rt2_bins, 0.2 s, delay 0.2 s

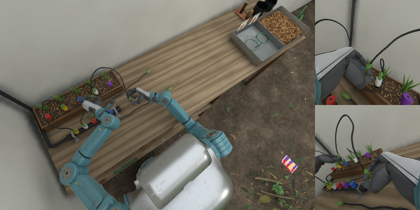R 550 -54 103, 9 95 -30, 100 -10 0, 2, tips 18 34 105, 18 58 107, 6 45 62. L 649 107 170, 77 -33 -54, -51 -83 -22, 2, tips 18 -34 106, 18 -58 107, 7 -45 63. Base. Camera 161 77 1047, 26 -26 -93, -56 -82 7

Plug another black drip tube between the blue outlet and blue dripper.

0 131 155 129 128 128 128 255 129 132 126 129 125 125 128 128 128 145 150 132 108 117 144 255 128 128 128 128 128 128 128 128 128 128 128 128
